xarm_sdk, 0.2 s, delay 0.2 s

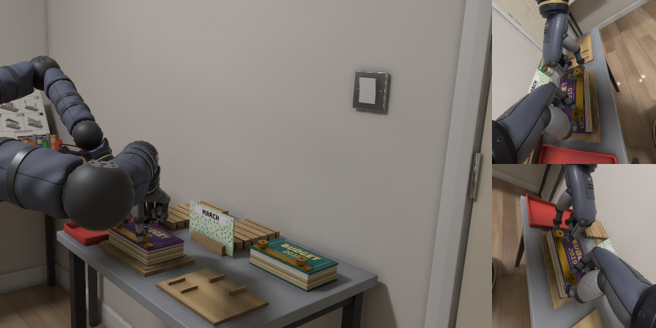R 470 -112 77, 0 0 -100, 52 85 0, 9, tips 18 30 124, 15 64 125, 7 44 67, -10 42 60, -22 40 54. L 449 6 77, -1 0 -100, -57 82 0, 7, tips 14 -32 123, 16 -64 125, 6 -44 63, -9 -41 57, -21 -40 52. Base. Camera 104 -1150 482, 50 84 -21, 86 -51 4
right.set_servo_cartesian([469.5, -111.9, 76.9, -179.7, 0.0, 148.7])
right.set_gripper_position(81)
right.move_thumb(17.6, 29.6, 123.8)
right.move_index(15.1, 64.1, 125.2)
right.move_middle(6.8, 43.5, 67.0)
right.move_ring(-9.9, 41.8, 59.6)
right.move_little(-21.7, 40.4, 54.1)
left.set_servo_cartesian([448.7, 5.8, 76.7, 180.0, -0.4, -145.4])
left.set_gripper_position(66)
left.move_thumb(14.3, -31.7, 123.3)
left.move_index(16.1, -64.1, 124.7)
left.move_middle(6.3, -44.3, 63.3)
left.move_ring(-9.5, -40.8, 57.2)
left.move_little(-21.4, -40.3, 51.7)
base.move(0.0, 0.0, 0.0)

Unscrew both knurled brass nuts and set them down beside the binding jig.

right.set_servo_cartesian([470.8, -112.4, 76.6, -179.7, 0.1, 186.9])
right.set_gripper_position(0)
right.move_thumb(15.6, 40.6, 120.8)
right.move_index(17.3, 51.4, 122.2)
right.move_middle(6.8, 43.9, 63.8)
right.move_ring(-10.0, 42.6, 56.9)
right.move_little(-21.7, 41.4, 52.3)
left.set_servo_cartesian([448.8, 5.6, 77.0, 179.6, -0.4, -106.9])
left.set_gripper_position(0)
left.move_thumb(18.0, -34.0, 122.7)
left.move_index(15.1, -59.6, 123.9)
left.move_middle(6.3, -44.7, 63.5)
left.move_ring(-10.7, -43.1, 55.7)
left.move_little(-21.5, -41.7, 50.4)
